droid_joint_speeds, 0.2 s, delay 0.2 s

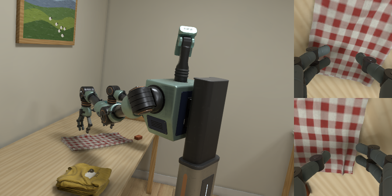R joints 53 -12 54 -5 -107 8, 653 -117 82, 2 5 -100, 100 0 2, 42, tips 0 -30 145, 12 29 147, -12 29 147. L joints 57 -17 47 -9 -104 12, 653 76 83, 0 -1 -100, -100 0 0, 42, tips 0 30 146, 12 -29 147, -12 -29 147. Torso joints 661. Base. Camera -667 1077 646, 63 -75 -19, -74 -66 12

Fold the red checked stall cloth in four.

[0.02, 0.00, -0.06, 0.01, 0.03, 0.01, 0.67, 0.000, 0.000, 0.000, 0.000, 0.000, 0.000, 0.000, 0.000, 0.000, 0.03, 0.01, -0.06, 0.02, 0.03, 0.01, 0.67, 0.000, 0.000, 0.000, 0.000, 0.000, 0.000, 0.000, 0.000, 0.000, 0.000, -0.001, -0.233, 0.36]
